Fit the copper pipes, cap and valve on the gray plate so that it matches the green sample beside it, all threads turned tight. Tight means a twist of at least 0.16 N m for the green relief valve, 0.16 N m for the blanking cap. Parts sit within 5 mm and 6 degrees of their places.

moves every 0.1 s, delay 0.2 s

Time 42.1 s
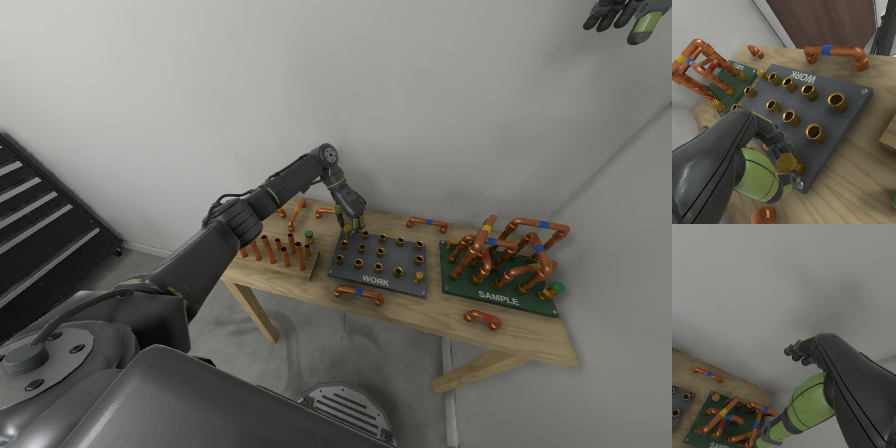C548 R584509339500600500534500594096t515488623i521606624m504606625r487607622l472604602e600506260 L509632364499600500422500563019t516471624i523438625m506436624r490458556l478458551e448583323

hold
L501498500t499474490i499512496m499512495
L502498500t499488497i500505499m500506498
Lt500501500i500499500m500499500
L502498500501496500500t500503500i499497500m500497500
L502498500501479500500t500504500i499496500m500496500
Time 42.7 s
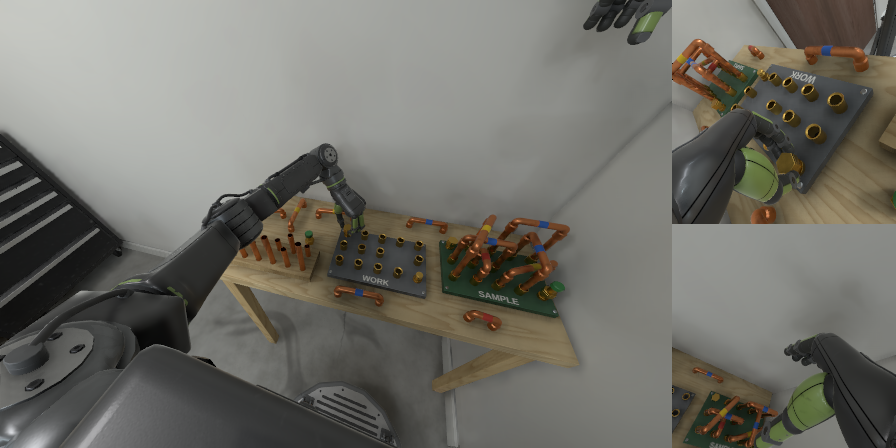C548 R584509339500600500534500594096t515488623i521606624m504606625r487607622l472604602e600506260 L508632364500600499422500563020t516472624i524438625m506436625r490458556l478458551e448583323

L500499499500461500500t499506500i499493500m500494500r500502502l500501501
L499499498500452500500t499505500i500492500r500502506l500501503
L499499498500451500500t499503500i500495500l500501503
L499498498500452499500t499500500m500498501l501502505
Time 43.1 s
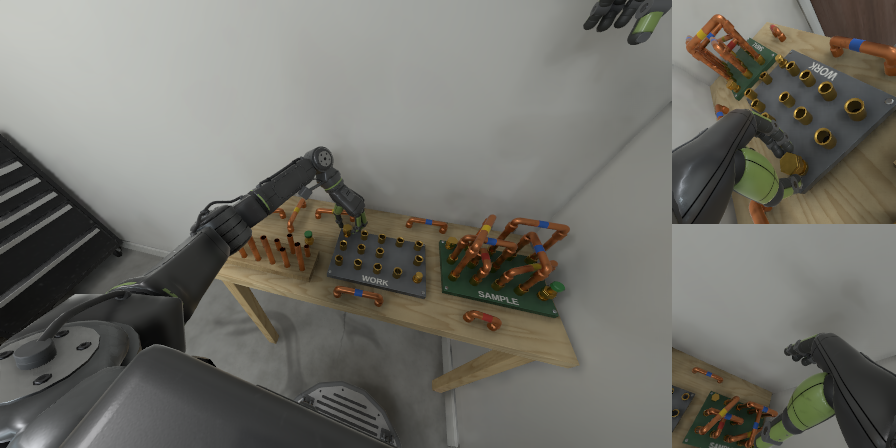C548 R584509339500600500534500594096t515488623i521606624m504606625r487607622l472604602e600506260 L509632364499600500407499536030t516477624i523432625m506431625r490458557l478458551e439588320

L500499498500453499500r500500502l501501503
L501499498500453499500t500499500r500500502l500500503
L501499499500453500500r500500502l500500502
L500499499500452500500r500500502
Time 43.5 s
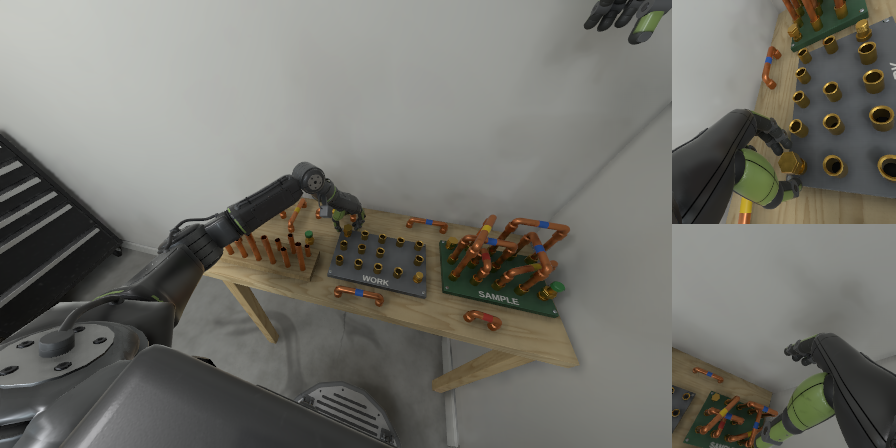C548 R584509339500600500534500594096t515488623i521606624m504606625r487607622l472604602e600506260 L509632364499600499410499457036t515479624i523427625m506428625r490460563l479461557e425595313

L501499499500451500500r500500502l501500501
L500499500500451500500l501500501
L500499500500452500500r500500501
L500499499500467501500
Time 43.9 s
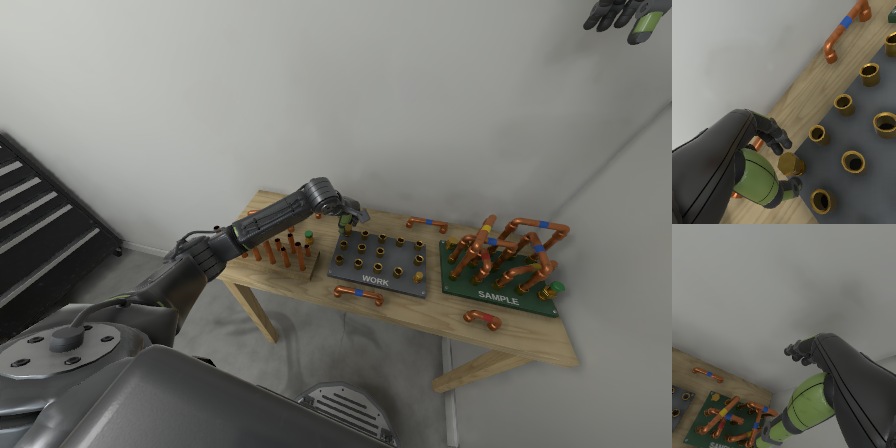C548 R584509339500600500534500594096t515488623i521606624m504606625r487607622l472604602e600506260 L509632364500600499453499412036t515479624i523427625m506428626r490460565l478461558e429599311

L500499498500486501500
hold
hold
hold
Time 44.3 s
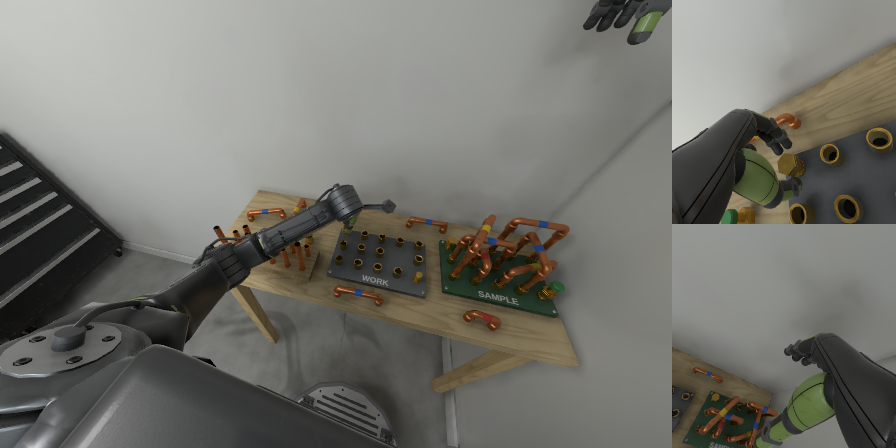C548 R584509339500600500534500594096t515488623i521606624m504606625r487607622l472604602e600506260 L509632364500600500500500400036t515479624i523427625m506428626r490460566l479461559e440603310

hold
Lt500495500i501504500m500505500
hold
Lt500495500i500504500m500506500
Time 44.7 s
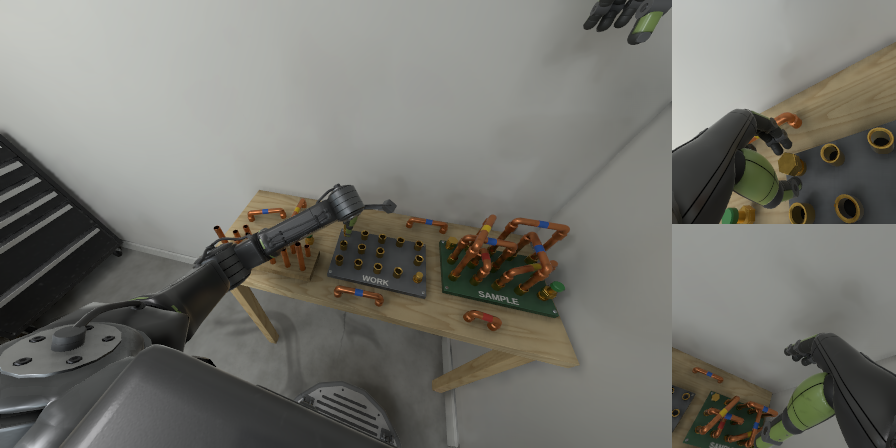C548 R584509339500600500534500594096t515488623i521606624m504606625r487607622l472604602e600506260 L509632364500600499499499400036t515478624i523428625m506428626r490460566l479461559e440603310

Lt500496500i500504500m500506500
Lt500496500i500504500m500506500
Lt500501500i500504501m500503500
Li500504500m500500499
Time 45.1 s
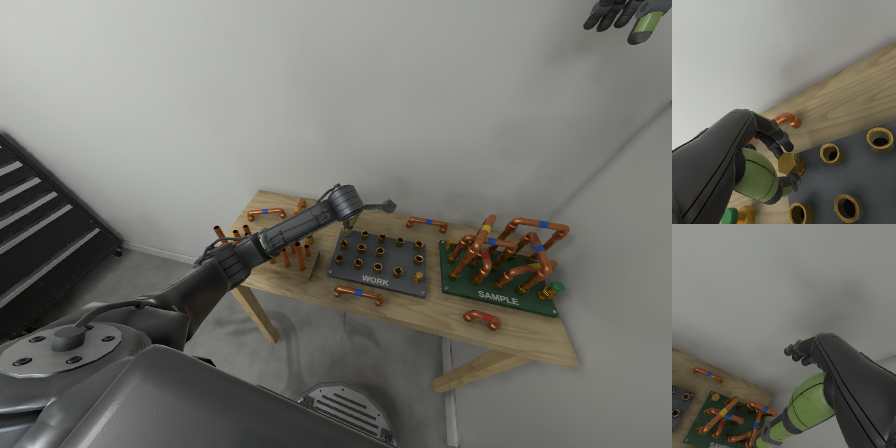C548 R584509339500600500534500594096t515488623i521606624m504606625r487607622l472604602e600506260 L509632364500600499499499400023t515473625i524434625m506435626r490460566l479461559e440603310

L499499500500503500500i500505500
L499499499500521500500t500499500i500502500m500502499
L499499499500540500500t501488497i499505498m500507498r500500499l500500499e468488503
L499500499500548500500t501479494i498509497m500511496r500500497l500500497
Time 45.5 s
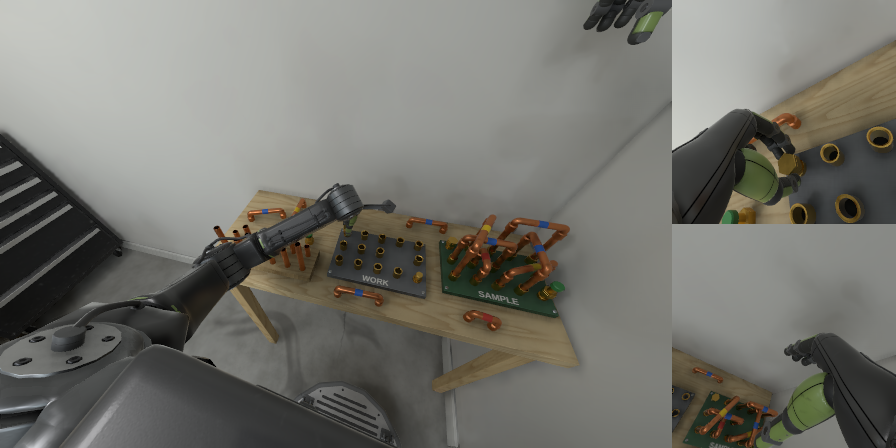C548 R584509339500600500534500594096t515488623i521606624m504606625r487607622l472604602e600506260 L509632364499600499486499401023t515475625i524438626m506435625r490460566l479461559e437603310

L499499499500549500500t501472490i498512495m499513494
L499499499500549500500t501471489i498513495m499514494r500500497l501500497
L499499500500548499500t501470489i498514495m499515494r500500497
L498498501500547499500t501471489l501499498
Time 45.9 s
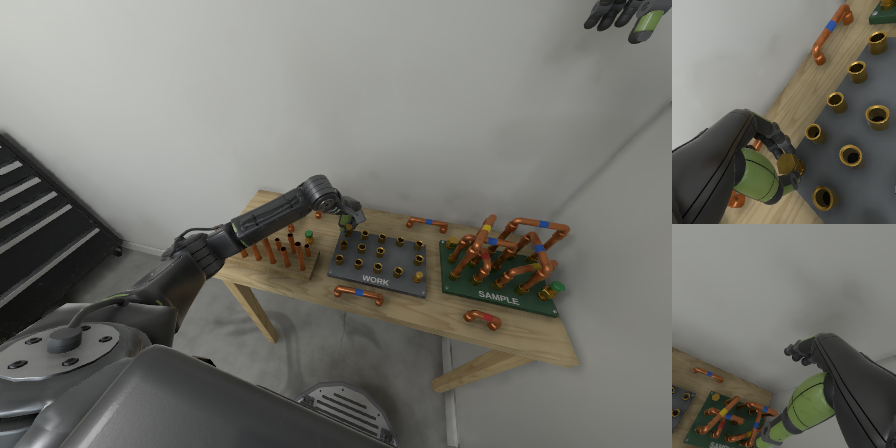C548 R584508339500600500534500594096t515488623i521606624m504606625r487607622l472604602e600506260 L509632364498600499430498429018t517471624i524439625m506437625r490460563l479461556e427597312

L499498501500547499500r500500497l500500498
L499499501500549500500i497513495m500515493l500500498
L499499501500550500500t500471488r500499497l500500498
L500499501500550499500
